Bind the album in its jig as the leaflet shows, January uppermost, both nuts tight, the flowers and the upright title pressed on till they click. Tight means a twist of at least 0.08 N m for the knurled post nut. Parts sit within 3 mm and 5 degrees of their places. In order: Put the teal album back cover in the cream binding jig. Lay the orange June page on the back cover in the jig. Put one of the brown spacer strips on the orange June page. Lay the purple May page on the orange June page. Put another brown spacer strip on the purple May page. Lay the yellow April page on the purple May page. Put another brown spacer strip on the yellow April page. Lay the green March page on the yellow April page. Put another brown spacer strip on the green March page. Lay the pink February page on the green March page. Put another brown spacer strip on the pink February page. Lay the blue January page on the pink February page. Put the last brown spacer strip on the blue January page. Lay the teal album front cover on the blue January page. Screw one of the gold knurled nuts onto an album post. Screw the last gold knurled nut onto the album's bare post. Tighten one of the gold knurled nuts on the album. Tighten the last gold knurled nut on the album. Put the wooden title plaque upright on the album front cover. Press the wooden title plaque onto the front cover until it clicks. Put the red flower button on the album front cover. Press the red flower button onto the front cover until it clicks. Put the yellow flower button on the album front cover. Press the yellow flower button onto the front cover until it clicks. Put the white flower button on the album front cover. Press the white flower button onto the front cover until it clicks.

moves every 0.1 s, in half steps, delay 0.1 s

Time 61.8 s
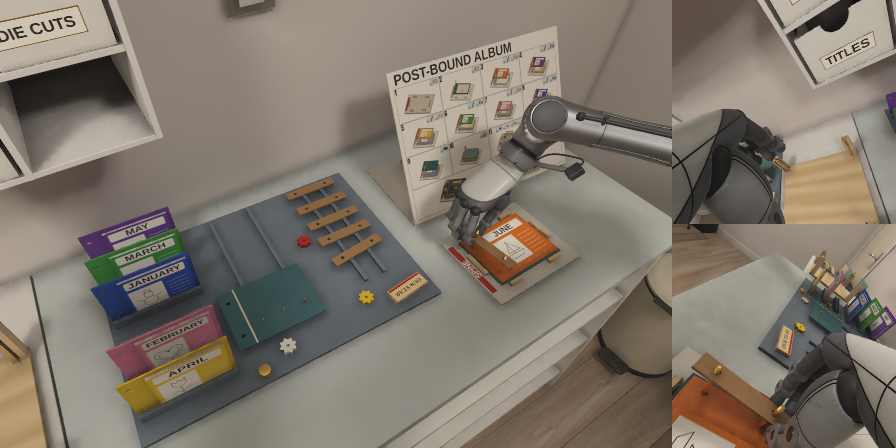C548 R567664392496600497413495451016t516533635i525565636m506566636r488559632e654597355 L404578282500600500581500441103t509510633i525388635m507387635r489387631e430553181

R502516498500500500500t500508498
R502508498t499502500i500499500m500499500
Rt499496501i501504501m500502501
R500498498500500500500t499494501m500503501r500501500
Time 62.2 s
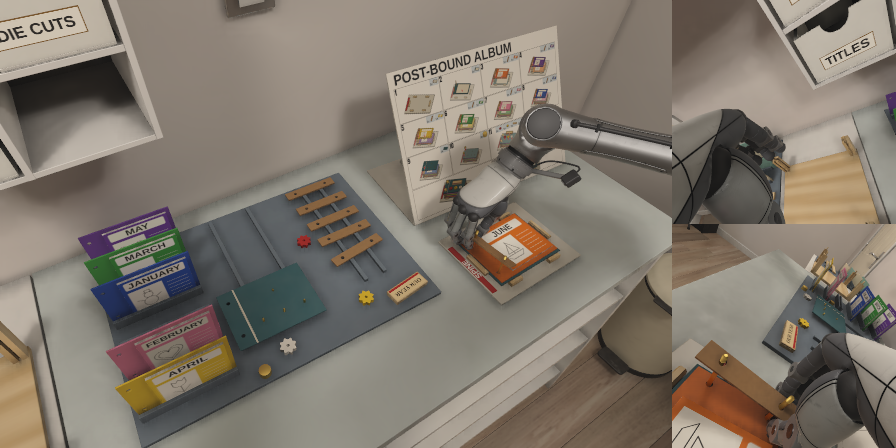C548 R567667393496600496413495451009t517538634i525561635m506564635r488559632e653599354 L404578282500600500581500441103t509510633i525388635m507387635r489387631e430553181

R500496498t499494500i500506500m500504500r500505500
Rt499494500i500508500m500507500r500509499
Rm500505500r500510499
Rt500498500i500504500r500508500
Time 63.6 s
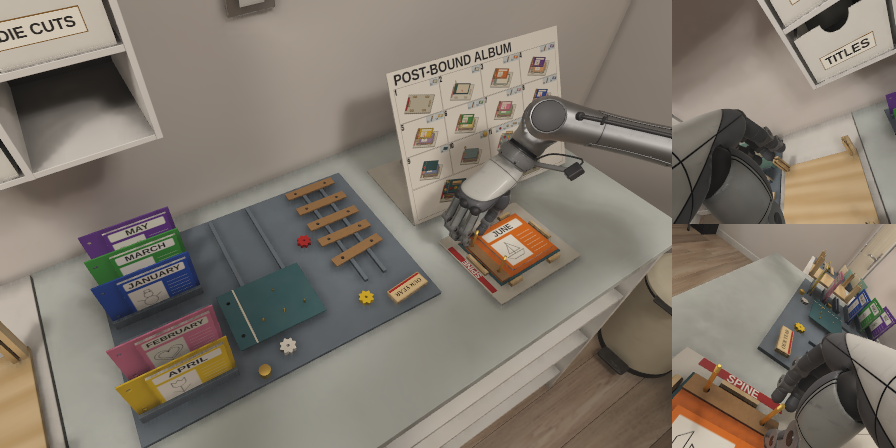C548 R566662393496600496413495451026t515529634i525572636m506572636r488572631e654597355 L404578282500600500581500441103t509510633i525388635m507387635r489387631e430553181

R460444500490512503500
R436456502484520503500
R410472505478528505500
R394484504474532505500
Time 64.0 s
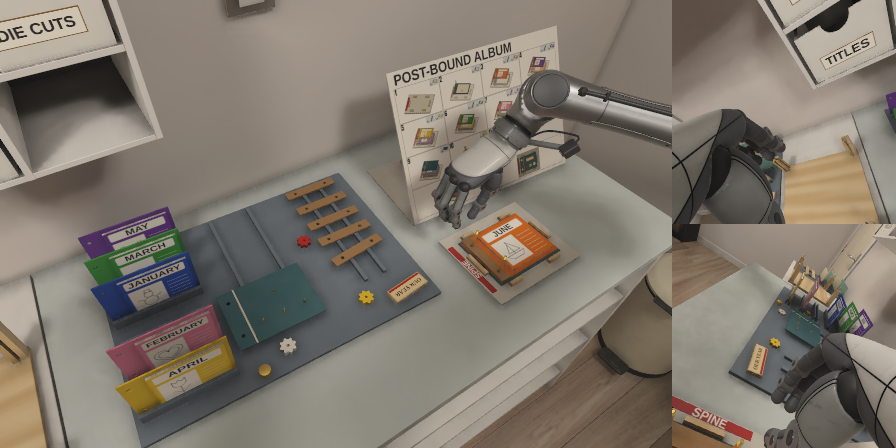C548 R558650393494599489409490460025t515530634i525571636m506571635r488571631e651595359 L404578282500600500581500441103t509510633i525388635m507387635r489387631e430553181

R386490504472534508500
R380492505470536508500
R380492505470538508500
R382494503472538508500
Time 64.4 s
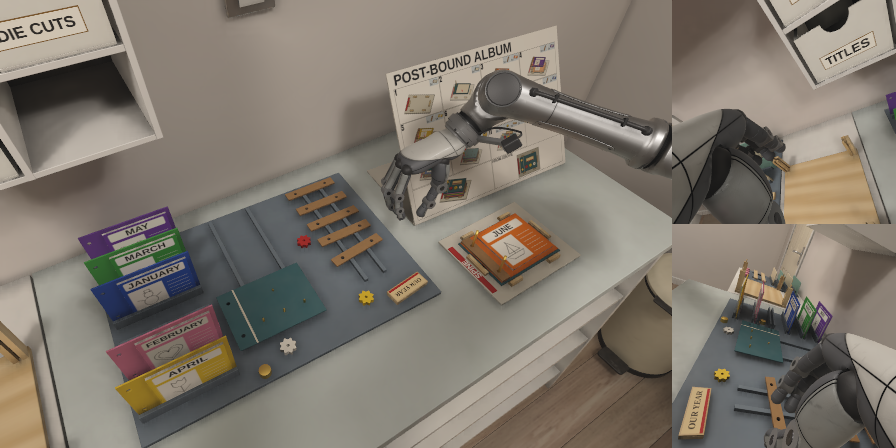C548 R533648394485594470403481487024t515530634i525571636m506571635r488571631e635603364 L404578282500600500581500441103t509510633i525388635m507387635r489387631e430553181

R382494503474538509500
R380494503474538509500
R382494503474538509500
R382492503477540511500
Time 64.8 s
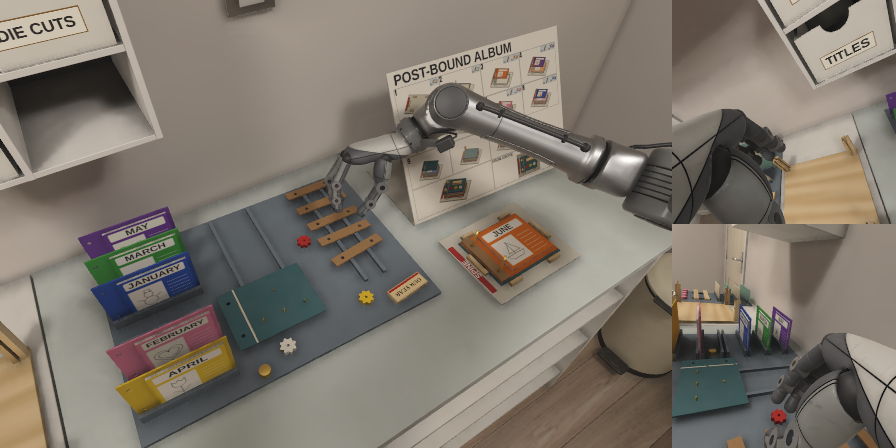C548 R506647394471585457405477519024t515530634i525571636m506571635r488571631e618611365 L404578282500600500581500441103t509510633i525388635m507387635r489387631e430553181

R382492503477540511500
R384494500477540511500
R382494501477540511500
R382494501479540511500
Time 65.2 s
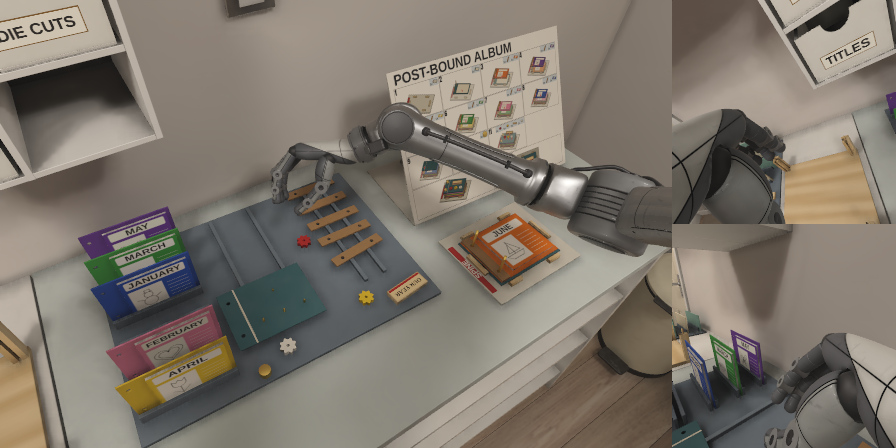C548 R479645395452573452416477550024t515530634i525571636m506571635r488571631e600618361 L404578282500600500581500441103t509510633i525388635m507387635r489387631e430553180

R382494499479540511500e385536442
R390494498479540511500
R402496497480536509500
R420496498484528507500
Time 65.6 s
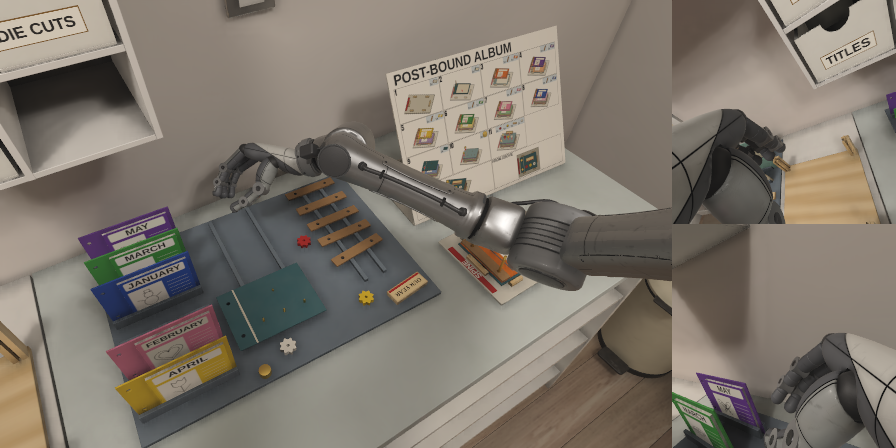C548 R453643396433560456435483575024t515530634i525571636m506571635r488571631e577625351 L404578282500600500581500441103t509510633i525388635m507387635r489387631e430553180

R442498497490522507500
R464498500494516504500
R484500499
R496500498500504500500
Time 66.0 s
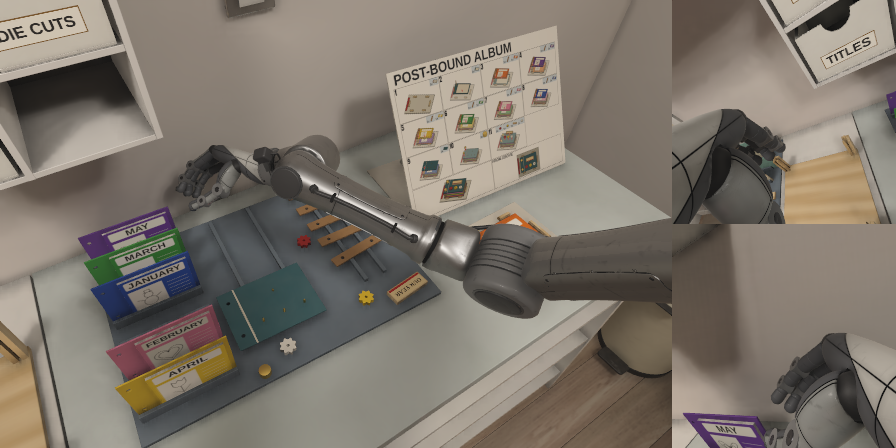C548 R438642396424553461449489585024t515530634i525571636m506571635r488571631e562626342 L404578282500600500581500441103t509510633i525388635m507387635r489387631e430553180

hold
hold
hold
hold
R502498500
